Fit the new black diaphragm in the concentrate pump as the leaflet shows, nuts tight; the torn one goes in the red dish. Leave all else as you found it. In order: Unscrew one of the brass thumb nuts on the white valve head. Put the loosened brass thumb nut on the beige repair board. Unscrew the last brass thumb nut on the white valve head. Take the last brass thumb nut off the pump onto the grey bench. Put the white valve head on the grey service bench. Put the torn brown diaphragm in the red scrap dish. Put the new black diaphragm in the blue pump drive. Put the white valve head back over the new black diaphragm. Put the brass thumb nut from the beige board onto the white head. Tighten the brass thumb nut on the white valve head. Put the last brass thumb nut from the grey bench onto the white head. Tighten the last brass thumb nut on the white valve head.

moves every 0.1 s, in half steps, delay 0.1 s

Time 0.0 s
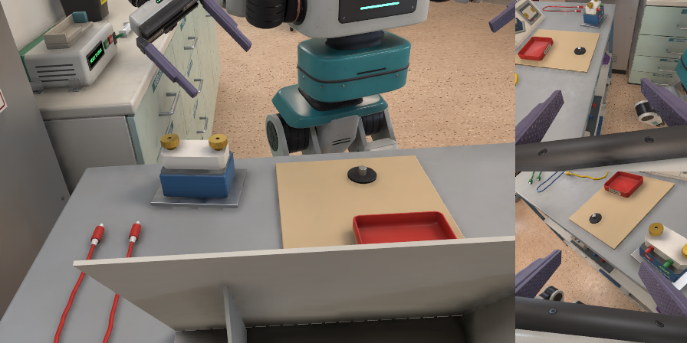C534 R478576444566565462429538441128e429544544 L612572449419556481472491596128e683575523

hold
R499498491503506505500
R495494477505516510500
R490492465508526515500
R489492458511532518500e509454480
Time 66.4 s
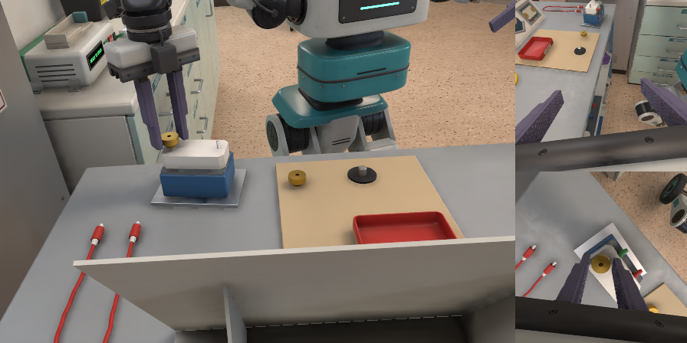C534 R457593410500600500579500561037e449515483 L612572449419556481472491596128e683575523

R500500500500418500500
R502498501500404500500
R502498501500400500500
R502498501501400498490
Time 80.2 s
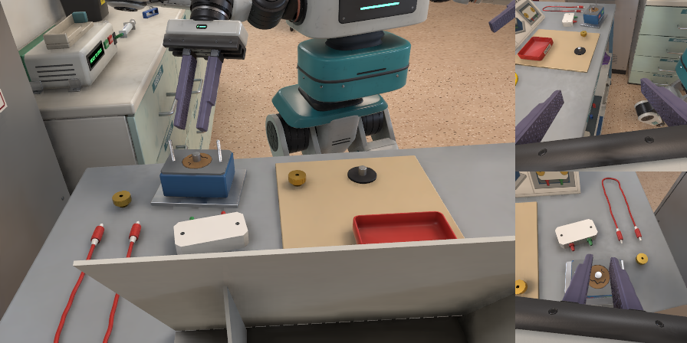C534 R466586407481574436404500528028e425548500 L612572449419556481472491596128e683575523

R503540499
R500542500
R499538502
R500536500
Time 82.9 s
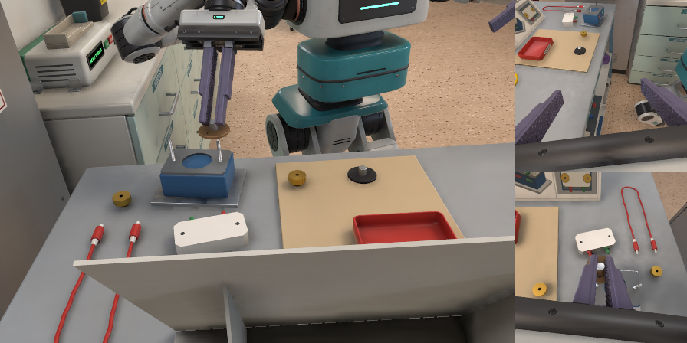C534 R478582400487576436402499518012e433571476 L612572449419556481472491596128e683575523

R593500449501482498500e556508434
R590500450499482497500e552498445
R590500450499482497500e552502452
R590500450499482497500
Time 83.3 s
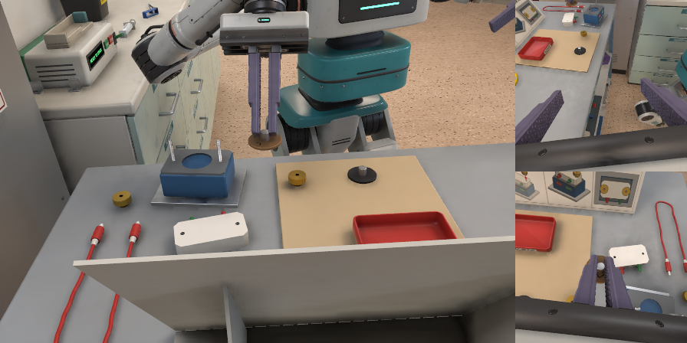C534 R499582389496576435400499505012e447574460 L612572449419556481472491596128e683575523

R590500450497484495500
R590500452497482495500
R588500451497482497500
R588500449497482497500
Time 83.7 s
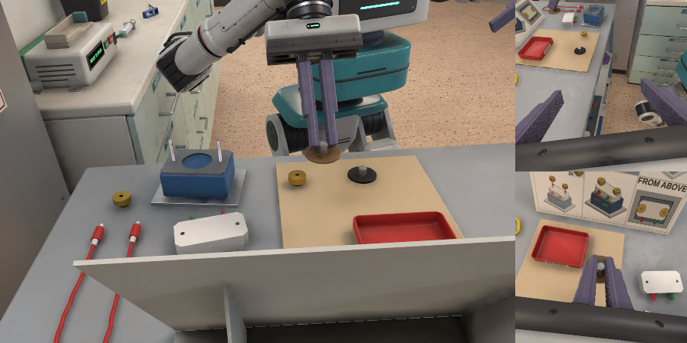C534 R519582378506576436400501492012e461575449 L612572449419556481472491596128e683575523

R590502450497482497500
R580514455496484499500
R567532463496484501500
R542546476496488501500
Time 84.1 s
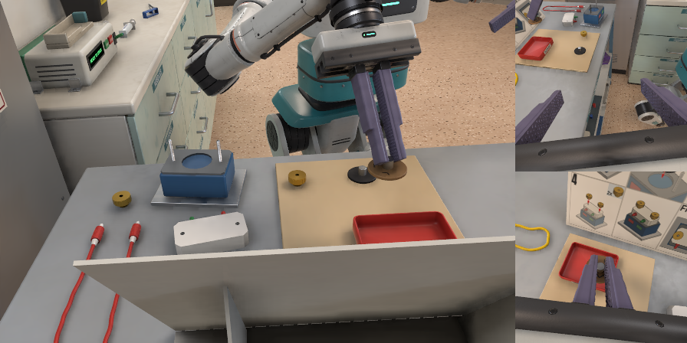C534 R538583367515575436402502479012e475574443 L612572449419556481472491596128e683575523

R514550490497492501500
R500536500
R497514501
hold
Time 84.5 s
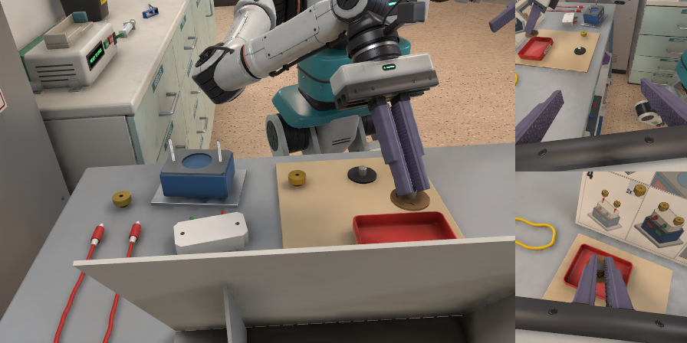C534 R544592364519574436404500472012e477579443 L612572449419556481472491596128e683575523

hold
R499528489
R499556483
R501568484
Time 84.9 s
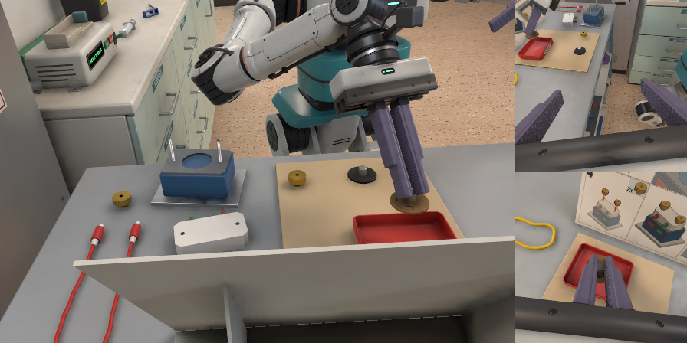C534 R544594363519575436404500472012e476580444 L612572449419556481472491596128e683575523

R501564490
R499548496
R498530499
R499514502
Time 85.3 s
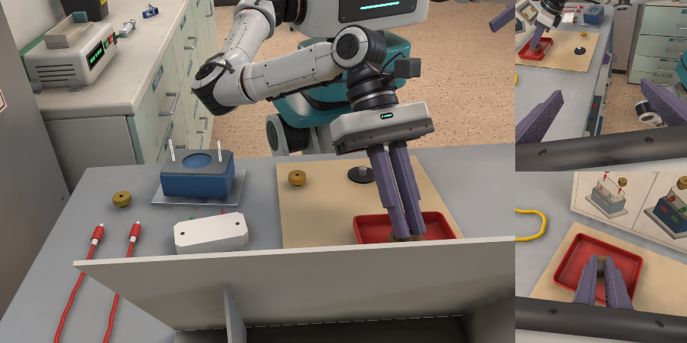C534 R544608361519574436404500472012e475586446 L612572449419556481472491596128e683575523

hold
hold
R500500500500500500522
hold
hold
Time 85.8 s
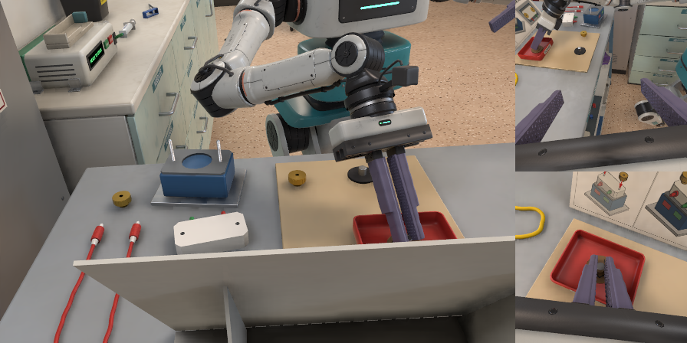C534 R544610361519574436404500472012e475587446 L612572449419556481472491596128e683575523

hold
hold
hold
R500484500
R500458500499500502500
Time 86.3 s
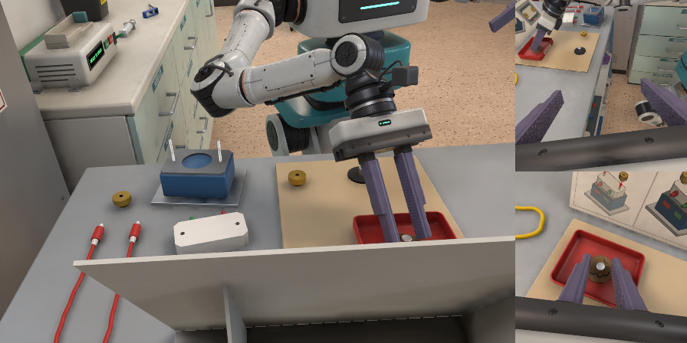C534 R544610361519574436404500472034e475587446 L612572449419556481472491596128e683575523

R500444519
R496452551502498501500
R489470578502496501522
R486488592504496501500
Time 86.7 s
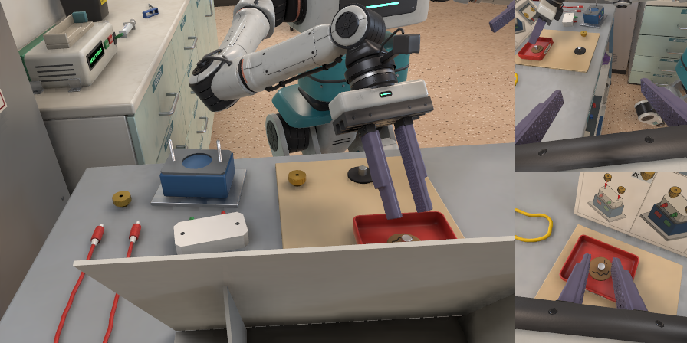C534 R543600366519574436404499471034e474583445 L612572449419556481472491596128e683575523

R486500599504496501500
R488504599
R488504599504498501500
R488502599506496500500
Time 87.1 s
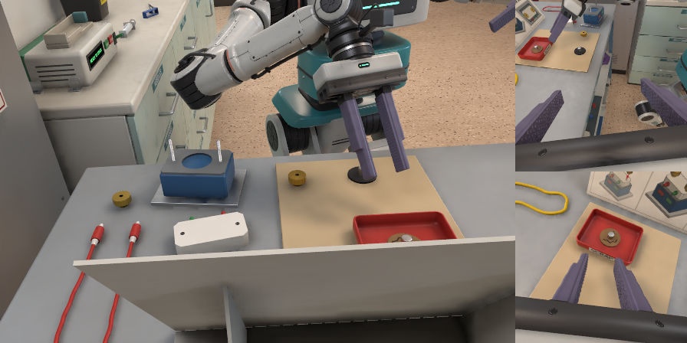C534 R540598388520575437405499469053e464584450 L612572449419556481472491596128e683575523

R489502589
R490502568504498501500
R494504542
R498504518
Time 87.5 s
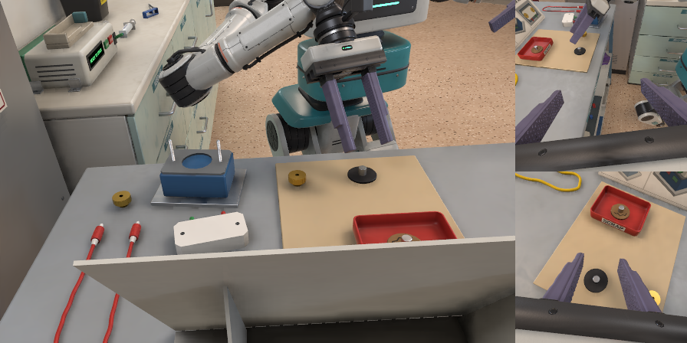C534 R538598406522576439406500467056e458584453 L612572449419556481472491596128e683575523

hold
hold
hold
R503518497500498500476
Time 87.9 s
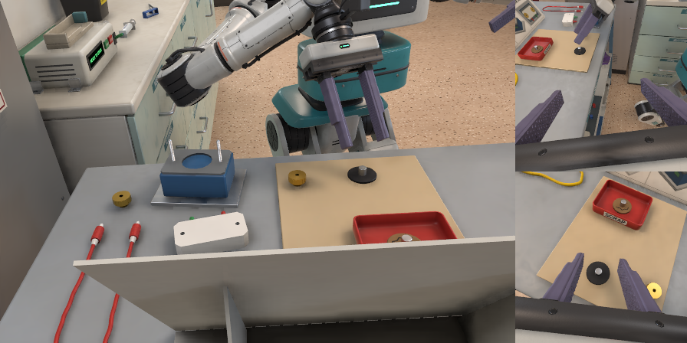C534 R538598409521577440406500467056e458584453 L612572449419556481472491596128e683575523

R504538493
R502544494
R501538496
R501532498
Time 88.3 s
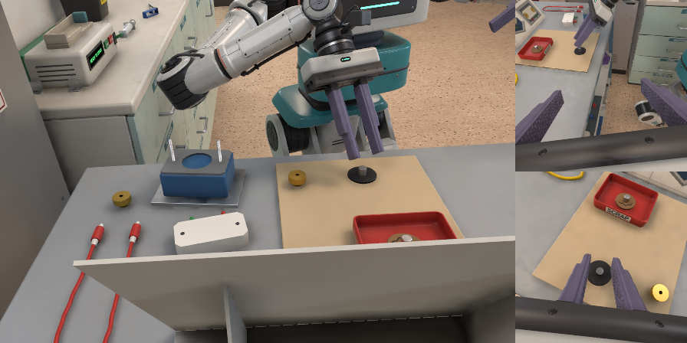C534 R538605408522577440406500466032e457586455 L612572449419556481472491596128e683575523

R500528500
R500516500
R500506500
hold
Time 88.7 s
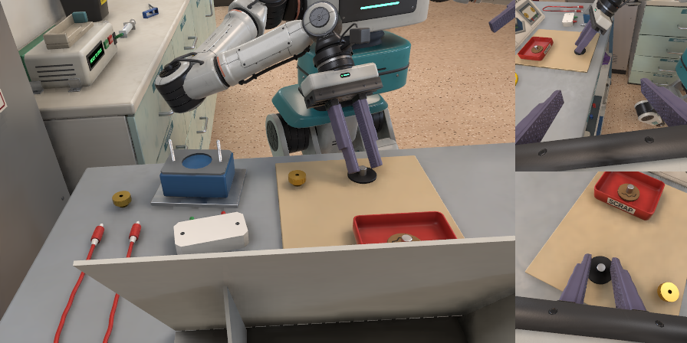C534 R538611407522577440406500466032e455589457 L612572449419556481472491596128e683575523

hold
R500500500500500500468
hold
hold
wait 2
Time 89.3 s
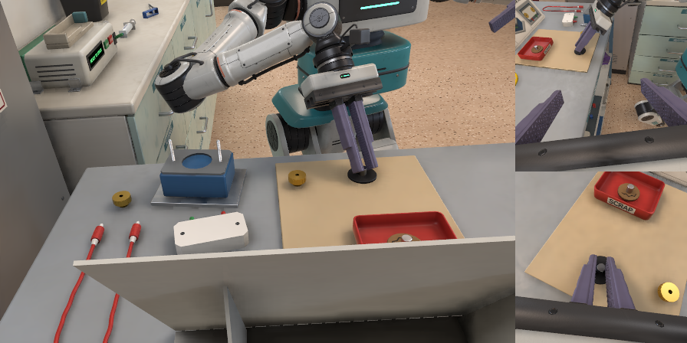C534 R538611407522577440406500466013e455589457 L612572449419556481472491596128e683575523

hold
R500482500501502498500
R500452500501506496500
R500424500502508494500
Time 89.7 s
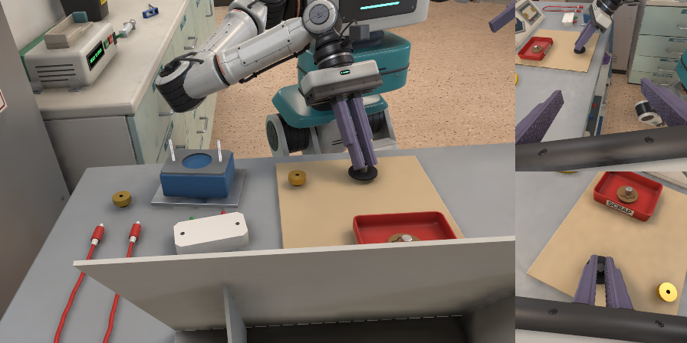C534 R538608407522577440406501467012e456588457 L612572449419556481472491596128e683575523

R498404499503510492500e523452470
R483400501504514493500e506424477
R456408498504518495500e478412497
R427434499503520499500e448420525
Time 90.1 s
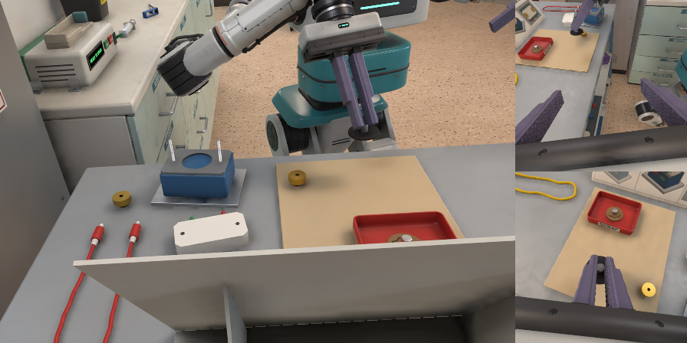C534 R536587407520577439403506476012e459577451 L612572449419556481472491596128e683575523

R401468499502522501500e432450547
R391490498501524503500e433478556
R387498496503524505500e441490556
R387500498502522507500e444490561
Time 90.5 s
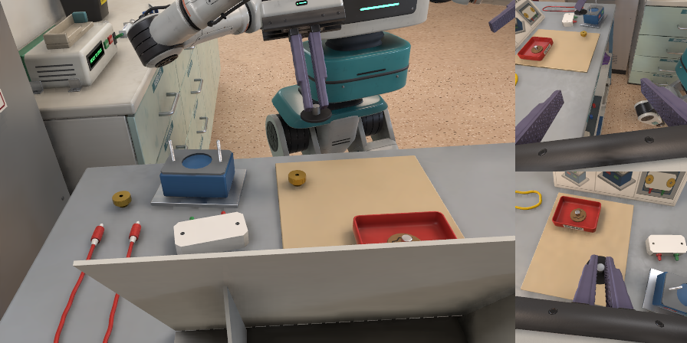C534 R514580407509578438400506493012e446566460 L612571449419556481472491596128e683575522

R386500500499522508500
R387498498499524508500
R387500498500524506500
R387502498498522506500
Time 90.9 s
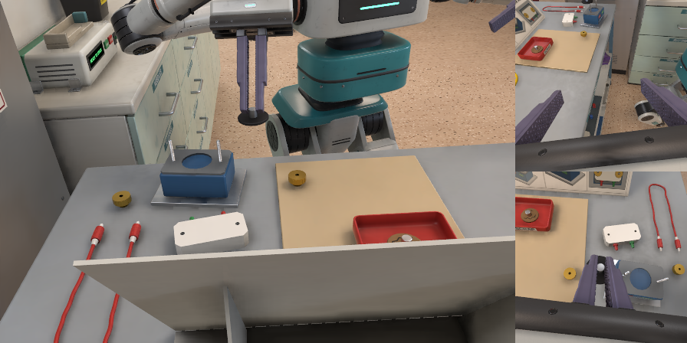C534 R488580407494578438401501511012e434564474 L612572449419556481472491596128e683575523

R387504498498522506500
R411524500497520503500
R455558502498514499500
R487570500499508497500
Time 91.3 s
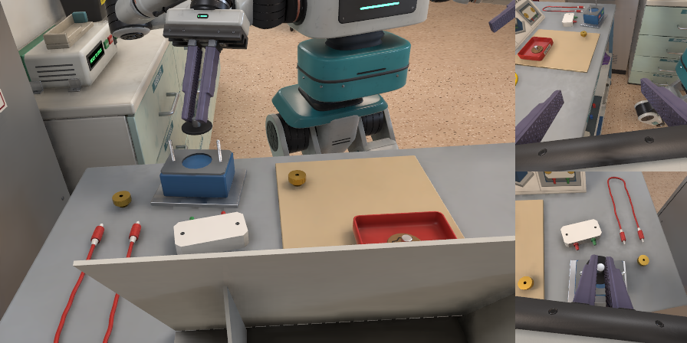C534 R467585406482577438403499526012e426561491 L612572449419556481472491596128e683575523

R498560499
R502540501
R502516501
hold
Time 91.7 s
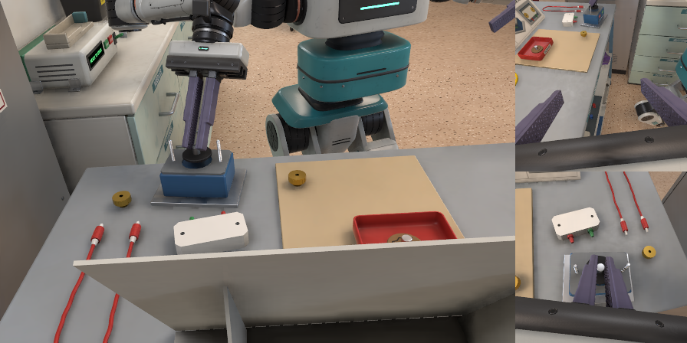C534 R467596406482577439404500528012e424559497 L612572449419556481472491596128e683575523

hold
R497506501512502496500
R497510501523502493500
R498510499518500496500
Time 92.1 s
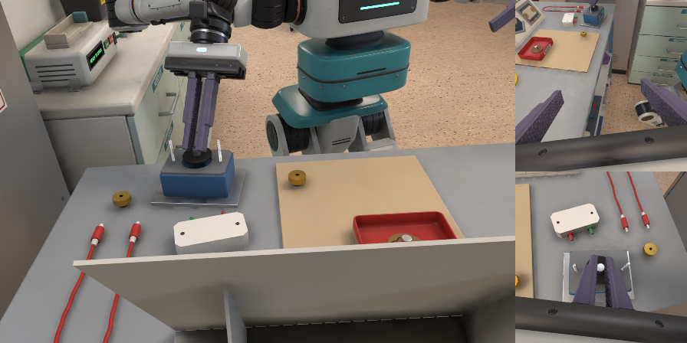C534 R466597407483581444404500529012e424559496 L612572449419556481472491596128e683575523

R500510500
R501506498
R499504496497500501500
R499502497491500503500
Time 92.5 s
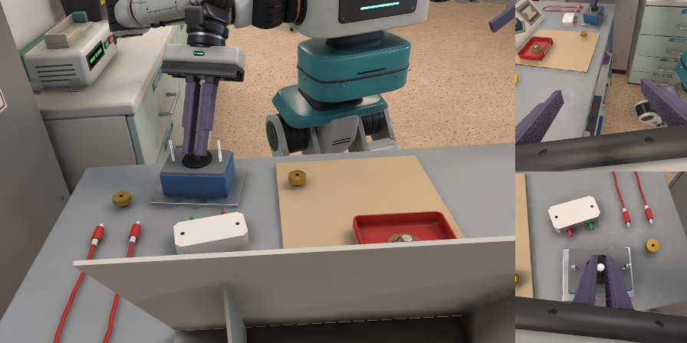C534 R466598406484584448404500529012e425560493 L612572449419556481472491596128e683575523

R499504502484500505500
R501504503484500503500
R501506503491500503500
R502502501496498501500
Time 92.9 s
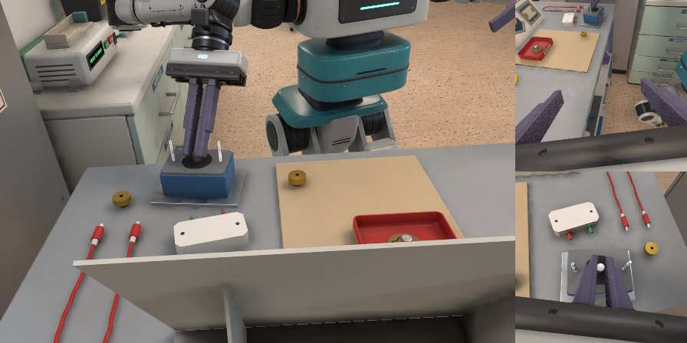C534 R466599406482577439404500529012e424559497 L612572449419556481472491596128e683575523

hold
hold
R502502501500500500514
hold
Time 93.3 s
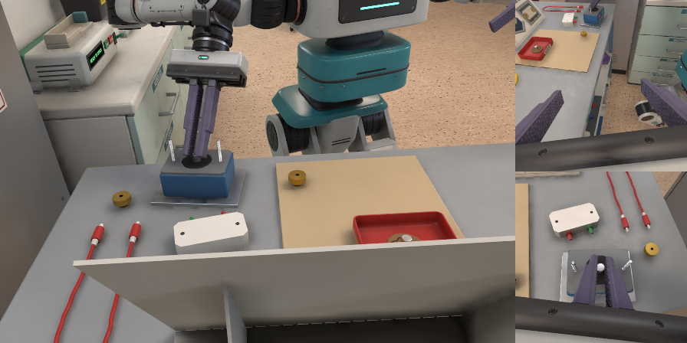C534 R466599406482577438404500528012e424558498 L612572449419556481472491596128e683575523

hold
hold
hold
hold
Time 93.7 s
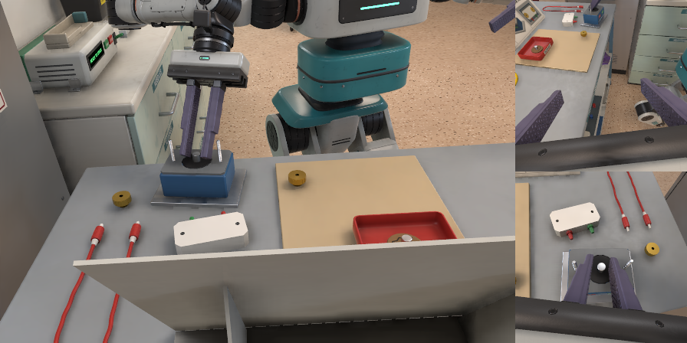C534 R466600407482577438404500528026e424558498 L612572449419556481472491596128e683575523

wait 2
R500482500
R500462500
R500446500
R501440496500498500540
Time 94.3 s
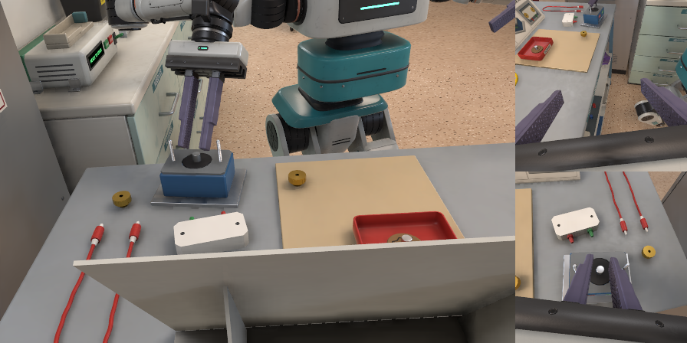C534 R466594407482577438404500528026e424558497 L612572449419556481472491596128e683575523

R504460474501490498540
R513488447501482496540
R518504426501474496540
R523504413499468496540
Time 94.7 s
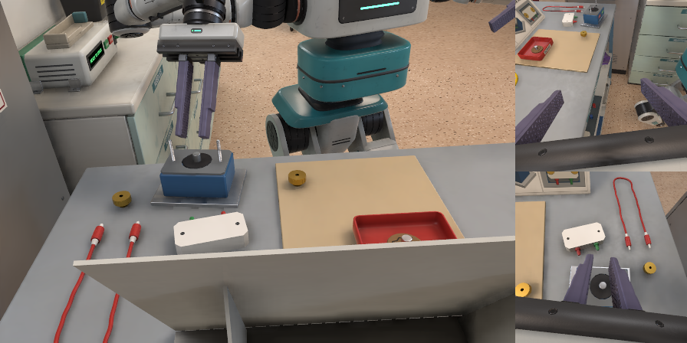C534 R468587399490578438402502519026e425560492 L612572449419556481472491596128e683575523

R522502408497466495540
R523506413496466494540
R518528428494468498540
R513550447494472504540
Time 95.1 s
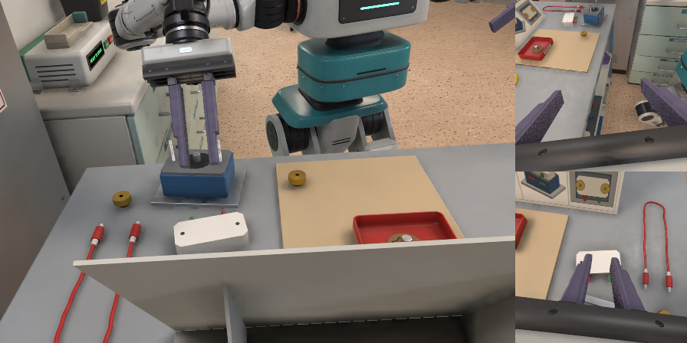C534 R473589379509577437400506493041e430564482 L612572449419556481472491596128e683575523

R508556471496480507540
R503550491496488507540
R498528499496494505537
hold
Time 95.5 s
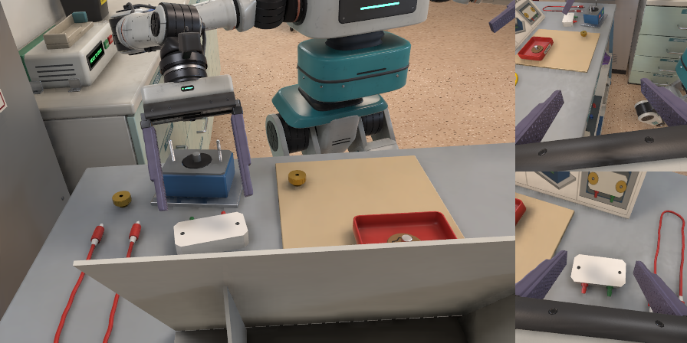C534 R475600374514576437402500479121e430566480 L612572449419556481472491596128e683575523

hold
R502522494
R502542488
R504546489
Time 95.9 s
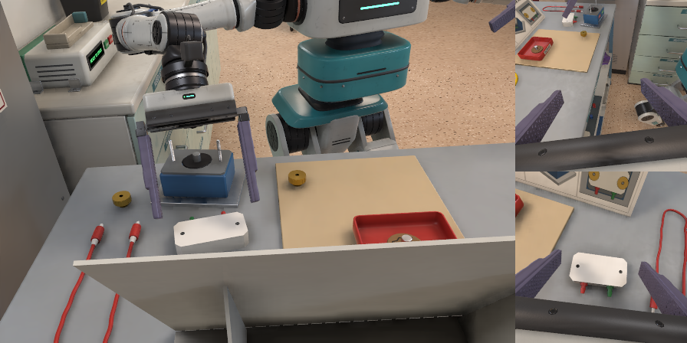C534 R475604373514576436402500479128e430566481 L612572449419556481472491596128e683575523

R502542494
R501536498
R498530499
R500520500
